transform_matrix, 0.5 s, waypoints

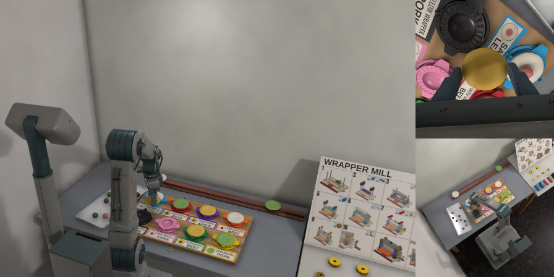R 415 84 87, 1 0 -100, 78 62 0, 71. Base. Camera -743 -559 1071, 84 29 -46, 34 -94 3
matrix: -0.624 0.781 0.006 0.415 0.781 0.624 -0.005 0.084 -0.007 0.002 -1.000 0.087; gripper: 0.071
base: 0.000 0.000 0.000

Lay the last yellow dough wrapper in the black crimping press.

matrix: -0.644 0.765 0.000 0.353 0.765 0.644 -0.006 0.109 -0.005 -0.004 -1.000 0.052; gripper: 0.070
